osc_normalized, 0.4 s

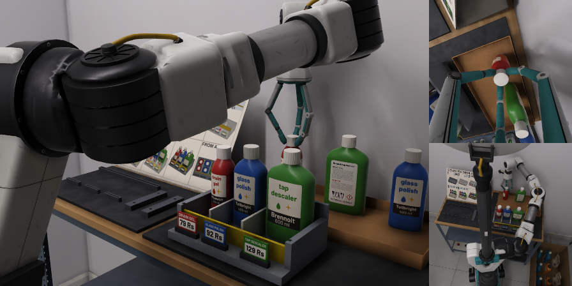R 705 -256 963, 0 0 -100, 38 -92 0, 25, tips 0 -17 199, 17 9 199, -19 10 199. Base. Camera -334 -478 1232, 89 37 -26, 38 -92 0

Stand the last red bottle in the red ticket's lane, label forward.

[0.002, -0.004, 0.112, 0.000, 0.000, 0.000, 0.88, 0.000, 0.008, -0.005, -0.012, -0.002, -0.002, 0.014, -0.001, -0.009, 0.000, 0.000, 0.000]
